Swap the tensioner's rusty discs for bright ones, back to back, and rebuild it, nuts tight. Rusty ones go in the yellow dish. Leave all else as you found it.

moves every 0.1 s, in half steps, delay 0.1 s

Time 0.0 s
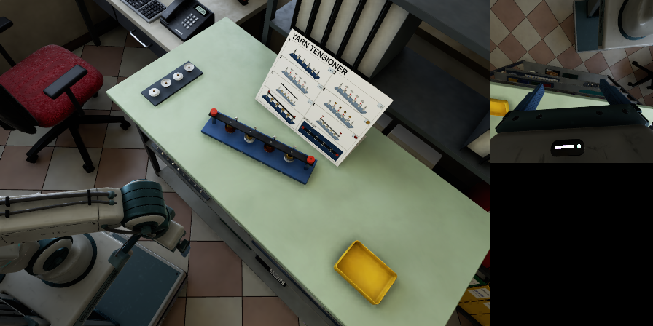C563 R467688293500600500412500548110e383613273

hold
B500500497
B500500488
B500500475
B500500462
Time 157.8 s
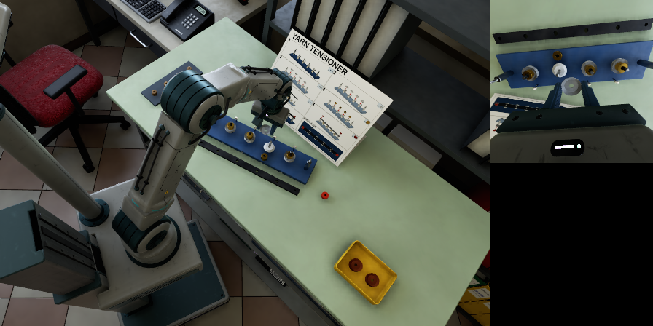C563 R538731395500600500412500547038e486626343

R513534485
R505526494
R500514500
hold
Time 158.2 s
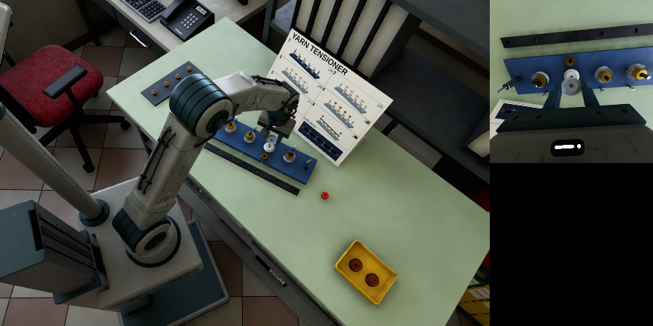C563 R541737392500600500412500547038e489628344

hold
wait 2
R500500500
R498502500
R498506500
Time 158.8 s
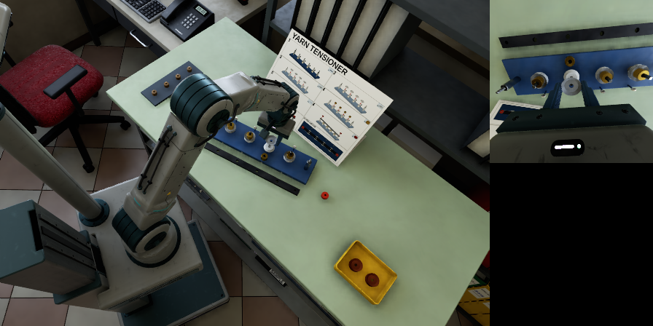C563 R541738392500600500412500547038e489628344

R500510500
R502512500
R500512498
R500510498
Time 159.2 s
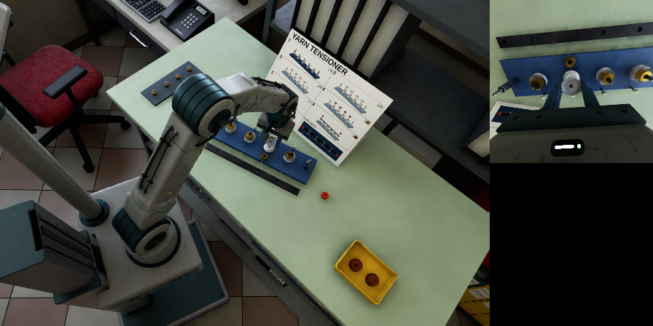C563 R541740392500600500412500547038e489628345

R500510500
R500512500
R500512500
R500510500
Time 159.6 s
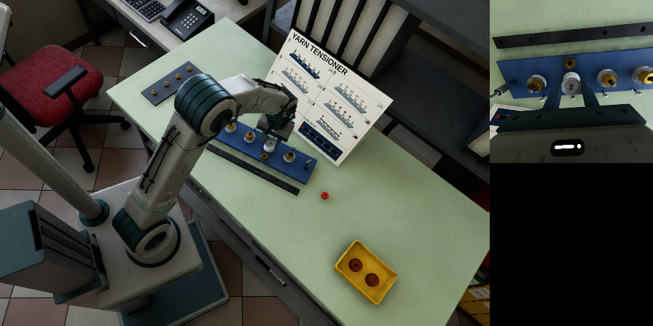C563 R541743392500600500412500547038e490629346

R500510500
R500512500
R498512500
R498512500
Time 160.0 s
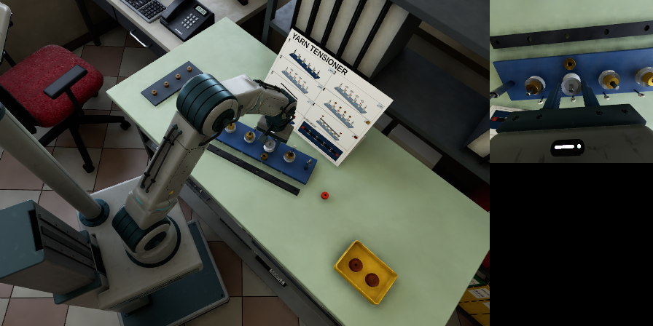C563 R541745392500600500412500547038e491630346

R500512500
R500512498
R500510498500500500514
hold
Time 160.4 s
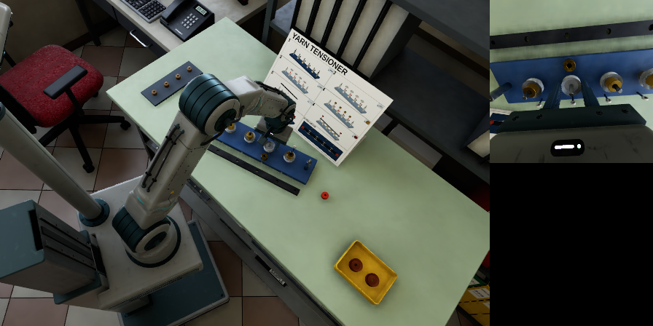C563 R541747392500600500412500547052e492631347

hold
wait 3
R500488500
R500476498500500500488
R491474485500494500500
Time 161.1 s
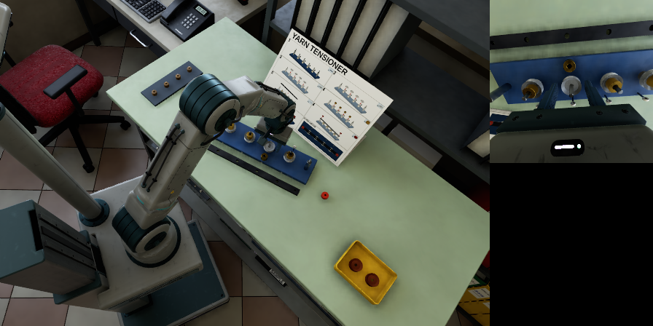C563 R541746392500600500412500547052e491630346

R485482470500486500500
R480500460500482500500
R479516462500482500500
R488520475500488500500
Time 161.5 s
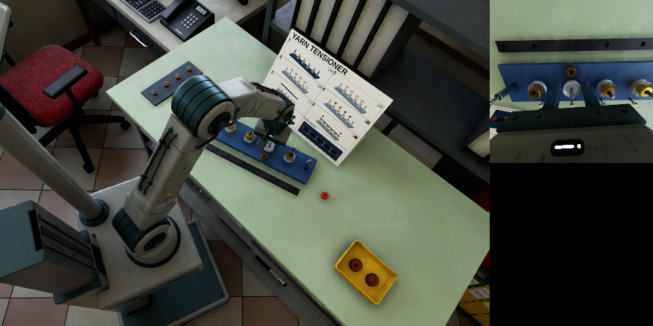C563 R538744385500600500408500538040e489627341

R497516492
R500510498
hold
hold
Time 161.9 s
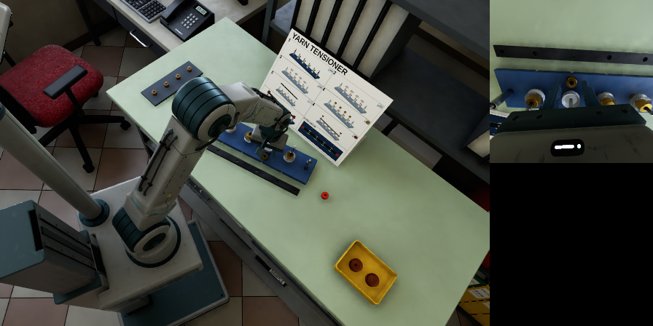C563 R537747383500600500406500535040e490627341

hold
R500510500
R500518500
R500524500
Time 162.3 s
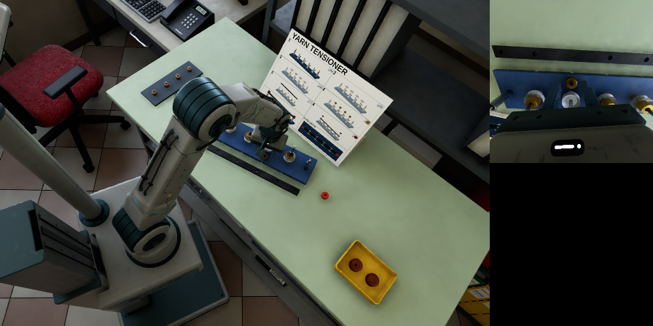C563 R537749383500600500406500535040e491628342

R500522500
R500514500
hold
hold
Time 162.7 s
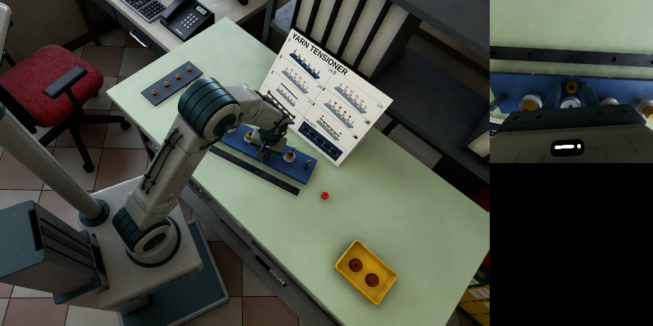C563 R537752383500600500406500535040e492629343

R500500500500500500477
hold
hold
hold
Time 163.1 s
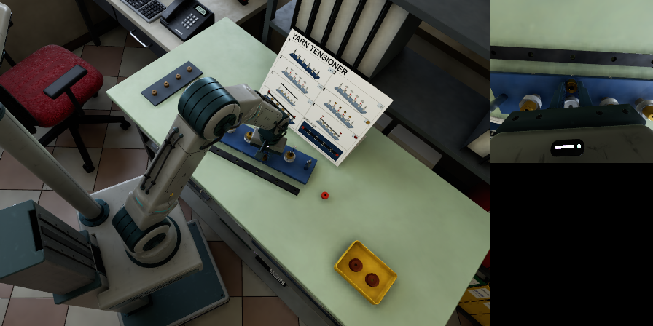C563 R537752383500600500406500535023e492629343

hold
R500500500500500500493
R500500500500500500504
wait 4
R500490500
R500478500
R500458500e479484490
R502442502e473480485
R510424519e475482486
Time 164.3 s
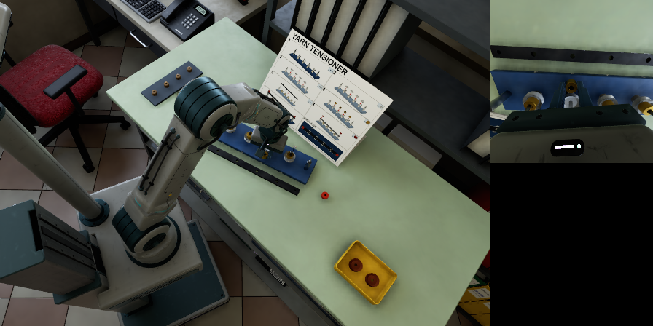C563 R537746383500600500406500535023e488626341

R517420534e483490492
R520450540
R517488534
R510512521
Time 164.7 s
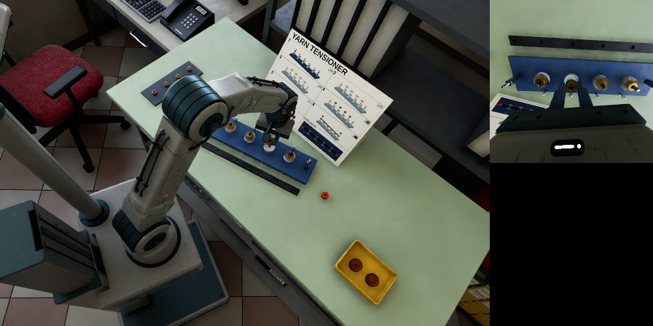C563 R540733390500600500406500535023e487626342

R503518508
R500514500
hold
hold
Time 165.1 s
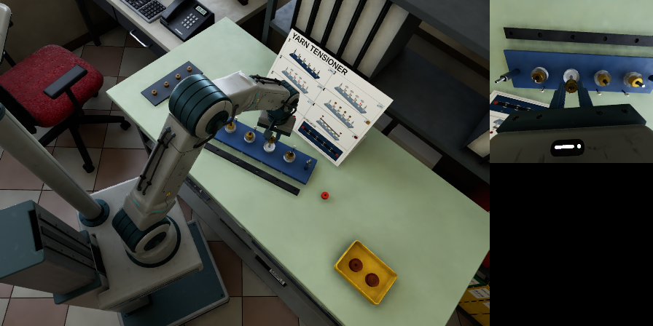C563 R541736392500600500406500535023e488627343

hold
hold
R500502500
R500506500
R500510500
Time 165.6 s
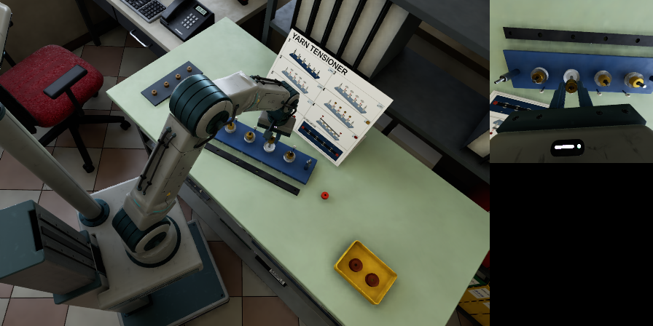C563 R541737392500600500406500535023e489627343

R500510500
R500510500
R500510500
R500510500
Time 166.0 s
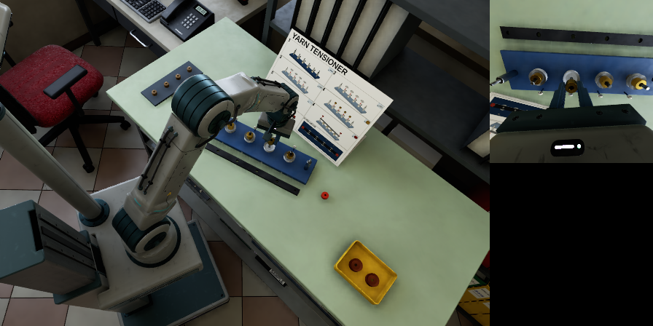C563 R541739392500600500406500535023e489628344

R500510500
R500510500
R500510500
R500510500
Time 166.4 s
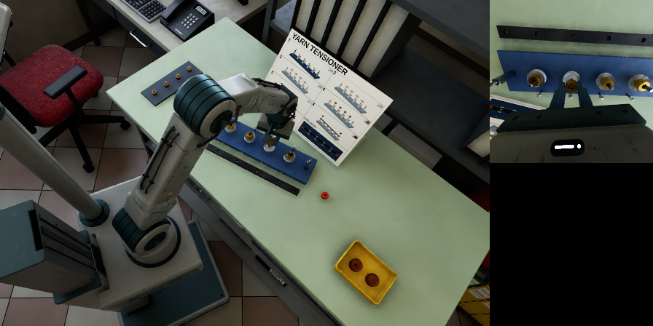C563 R541741392500600500406500535023e490629345

R500510498
R500510498
R500510500
R500512500
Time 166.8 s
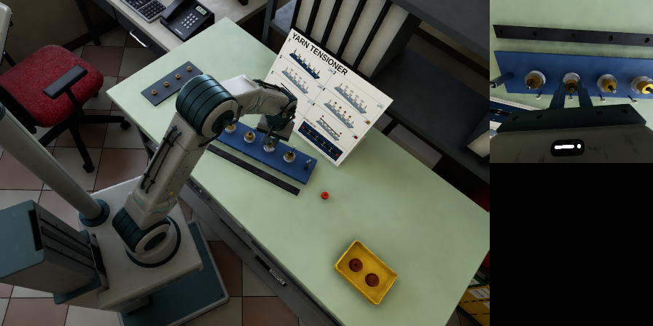C563 R541744392500600500406500535023e491630345

R500512500
R500510500
R500508500500500500517
hold
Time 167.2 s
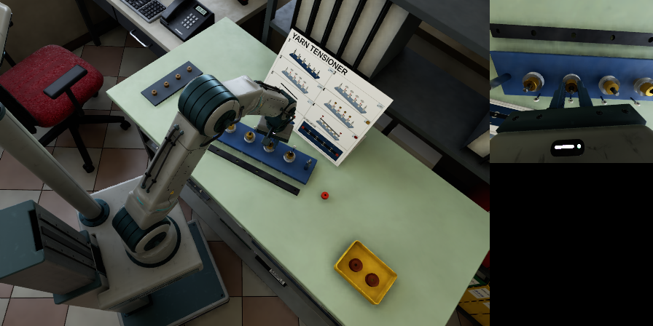C563 R541746392500600500406500535038e492631346

hold
hold
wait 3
R500482500
R500466500500496500503
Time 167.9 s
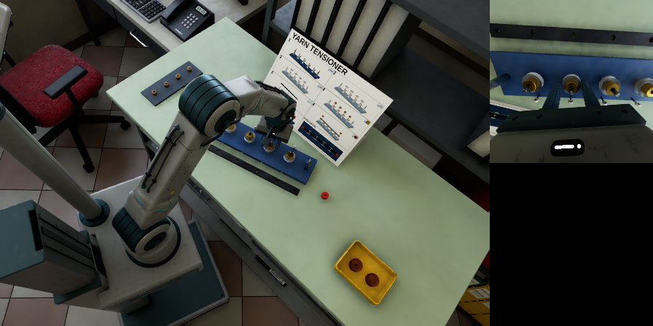C563 R541746392500600500406500535040e492630346

R496456496500476500500
R491460491500452500500
R474474478500434502500
R457492466500424502500
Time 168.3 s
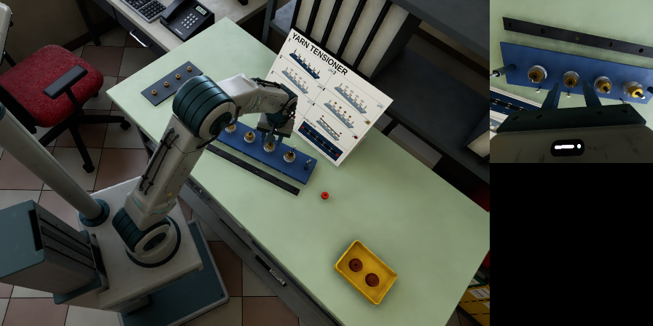C563 R540737391500600500401500512043e489626340

R446512457500416500500
R440528452500408500500
R442542454500406500500
R450548459502408500500
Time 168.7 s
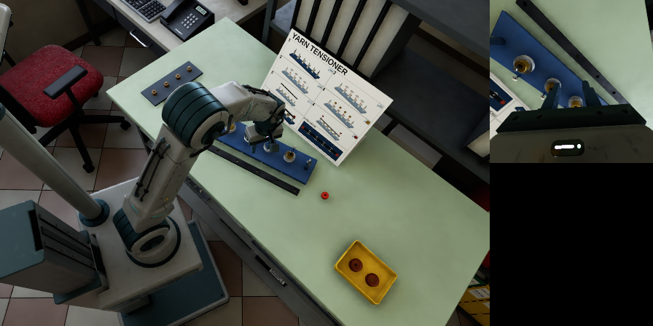C563 R528741381500600500413500450043e486622333

R464550473500420502500
R481546486500438502500
R494534495500464500500
R498520498
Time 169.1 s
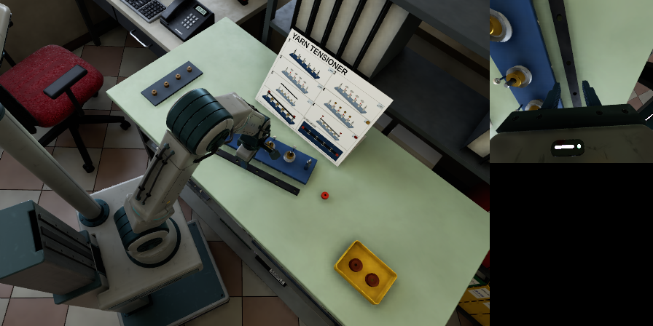C563 R522751377500600500451500413043e491624332

hold
R500502500
hold
hold
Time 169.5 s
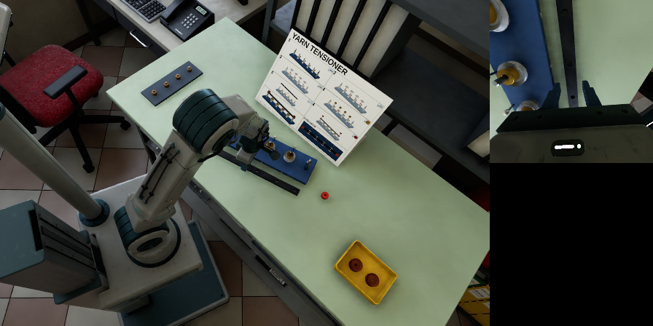C563 R521753376500600500453500412043e491625333

R500510500
R502520500
R502526500
R500522500
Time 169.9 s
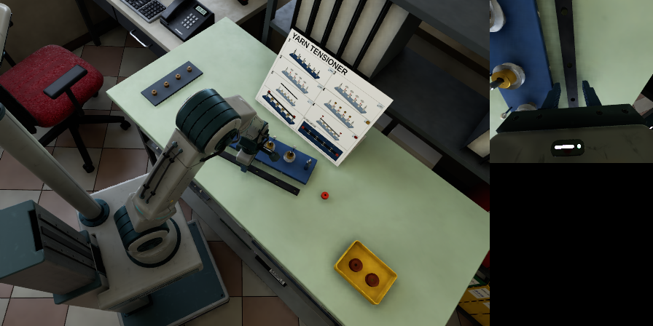C563 R522756377500600500453500412043e493626334

R500514500
hold
hold
R500498498500500500470
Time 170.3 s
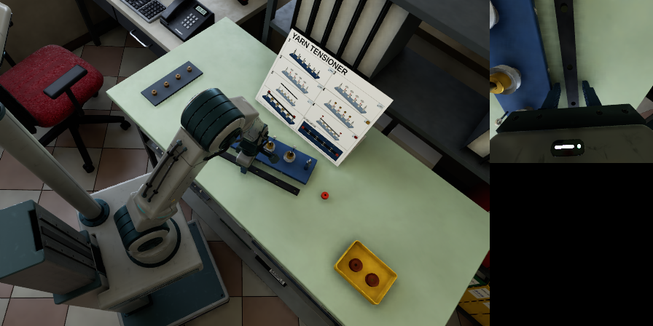C563 R522758377500600500453500412043e494627335

hold
hold
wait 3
R500490500
R500476502
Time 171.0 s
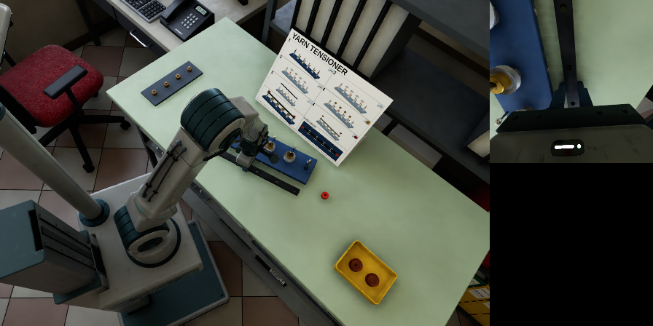C563 R522758376500600500453500412023e494627335

R505456509
R510438519
R519430536
R525430551
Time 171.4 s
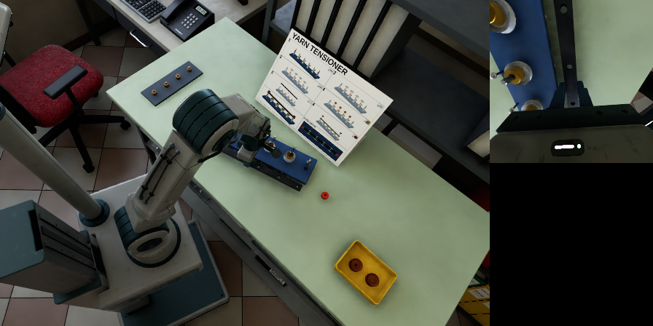C563 R523747379500600500453500412023e489623331

R531432559
R531434559e495502514
R525444551
R520458542
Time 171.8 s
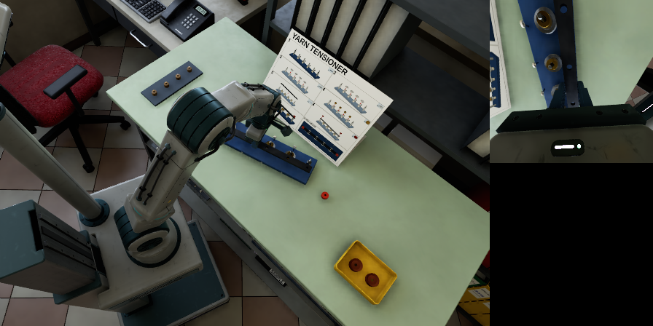C563 R529733391500600500453500412023e488624333

R516488528
R510512517
R505524509
R502522502
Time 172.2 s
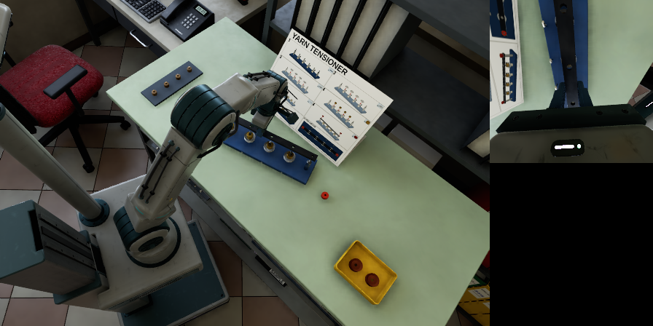C563 R532732397500600500453500412023e491626336

R500514498
hold
hold
R500498500
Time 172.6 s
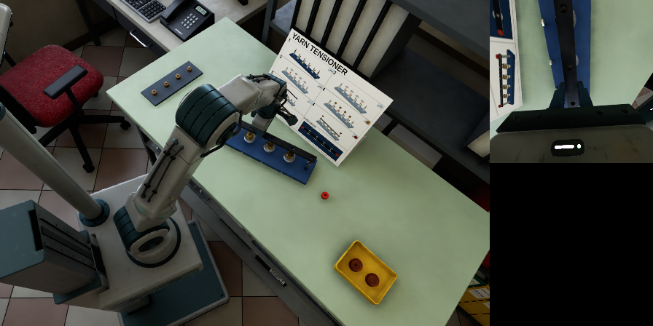C563 R532734397500600500453500412023e492626337

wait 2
R500500500
R500504500
R500508500
R500510500
R500510500
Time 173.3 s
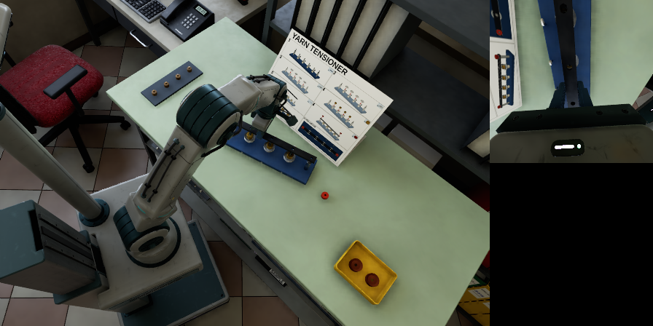C563 R533736397500600500453500412023e492627337

R500510500
R500510500
R500510500
R500510500
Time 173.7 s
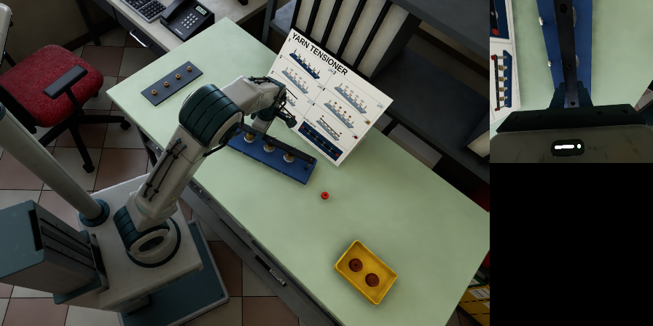C563 R533738397500600500452500412023e493628338

R500510500
R500510500500500500519
hold
hold
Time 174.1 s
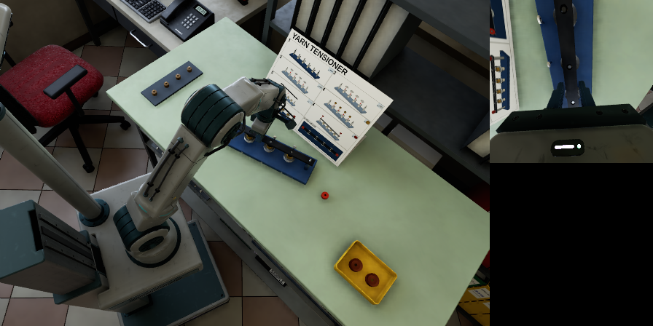C563 R533740397500600500452500412042e494628339

hold
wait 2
R500490500
R498478500
R484468503
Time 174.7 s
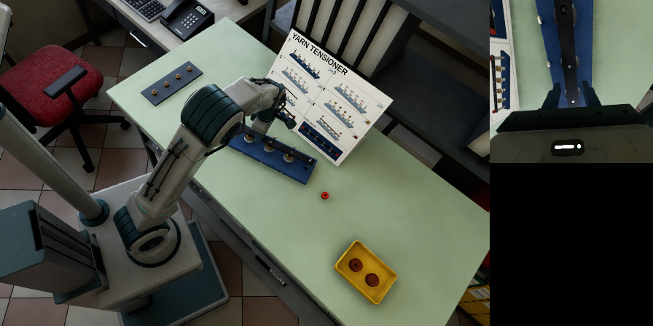C563 R532738397500600500452500412042e493628338

R465464509
R432478516
R406496521
R393506526
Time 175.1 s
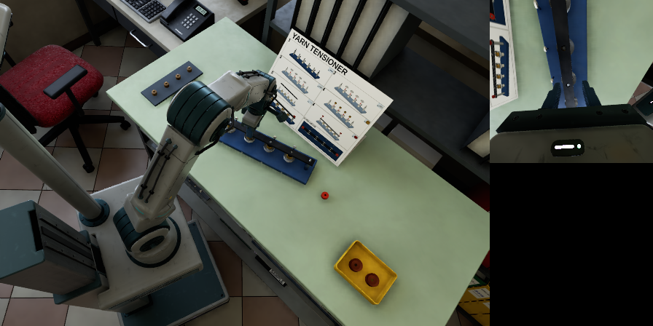C563 R519733400500600500452500412042e486624337

R389508528
R389510526
R389510526
R389516526
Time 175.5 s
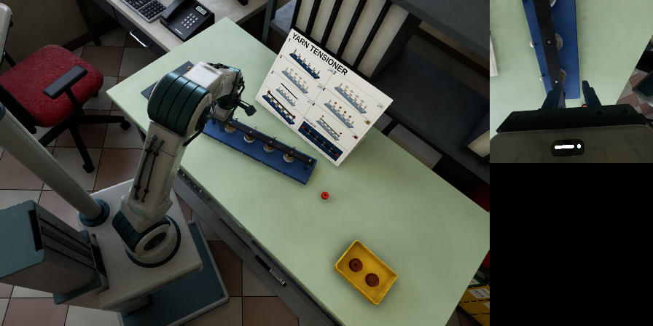C563 R496735406500600500452500412042e477621340

R391524524
R395534524
R401544523
R424554517
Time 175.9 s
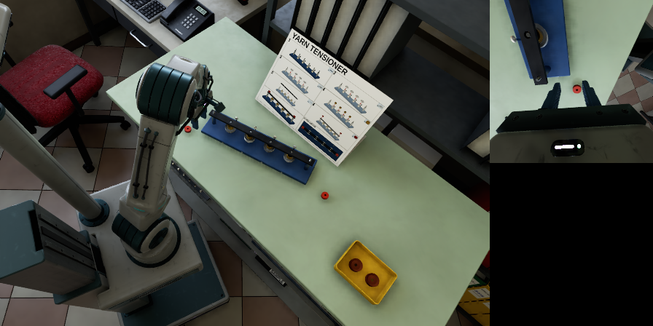C563 R473743411500600500452500412042e472623348

R453556510
R478542504
R494524501
R500508500
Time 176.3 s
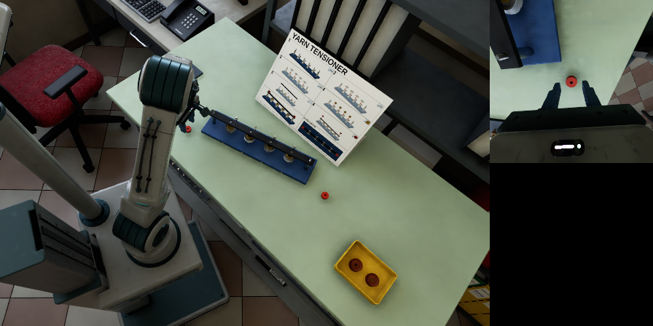C563 R467752413500600500453500412042e471627355

hold
hold
hold
R500510500
R500520500
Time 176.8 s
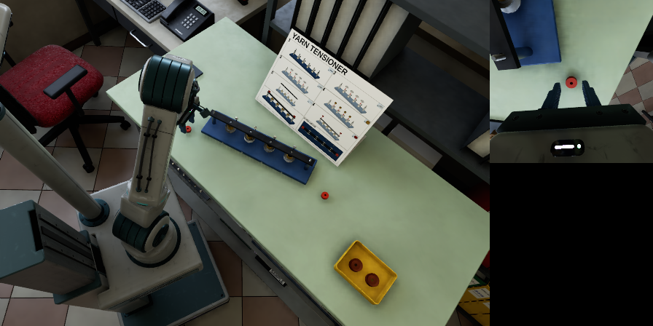C563 R467752413500600500452500412042e471627356

R500526500
R500524500
R500514500
hold
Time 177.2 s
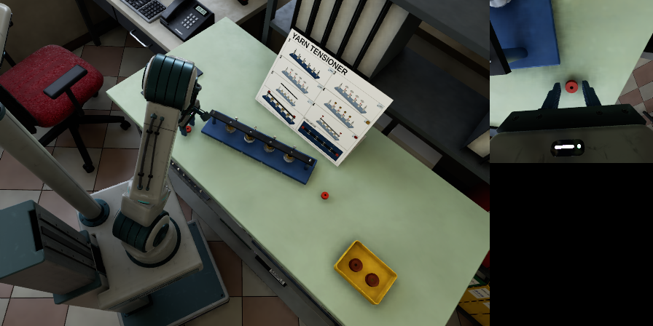C563 R467757413500600500452500412042e472629359

hold
R500500500500500500477
hold
hold
hold
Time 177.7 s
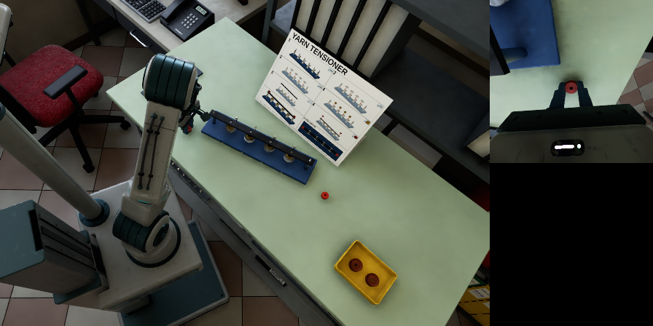C563 R467757413500600500453500412023e472630359

hold
R500500498500500500495
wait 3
R500490500
R500478500500496500500
R502466502500476500500
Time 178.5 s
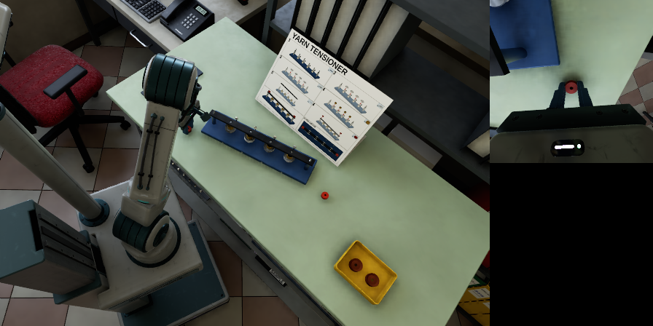C563 R467756413500600500453500412023e472628357

R508458503500452500500
R526450506500426500500
R539442512500408500500e531490465
R549440515500400502500e537494465
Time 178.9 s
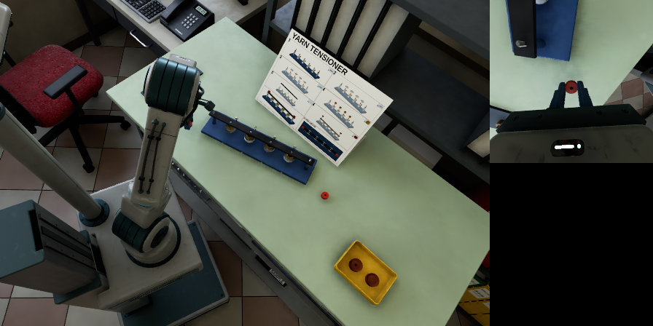C563 R470746414500600500493500400023e477626350

R555442517500396502500
R559444517502396500500
R559446517502398500500
R553456515500400500500
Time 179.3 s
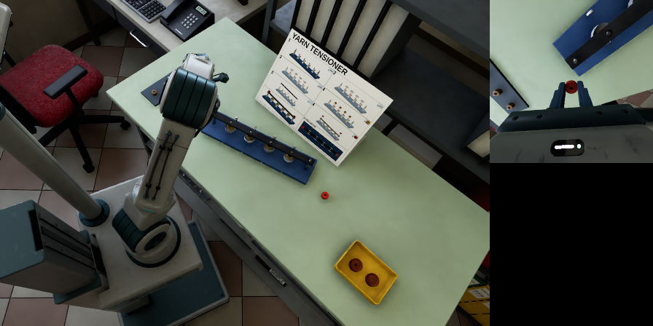C563 R482734417500600500563500422023e486626344

R547470514500404500500
R531496509500420500500
R516516503500438500500
R504526502500464500500
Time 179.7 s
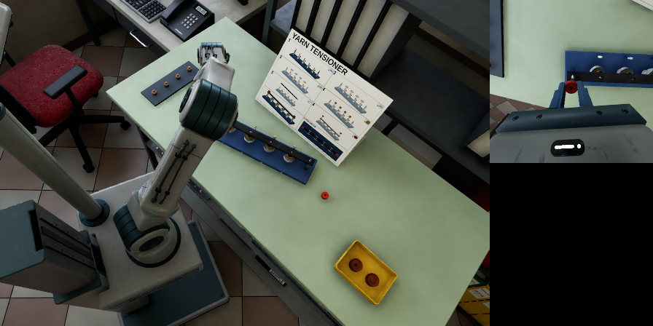C563 R490730419500600500597500475023e494630343

R500524500
hold
hold
R500500500
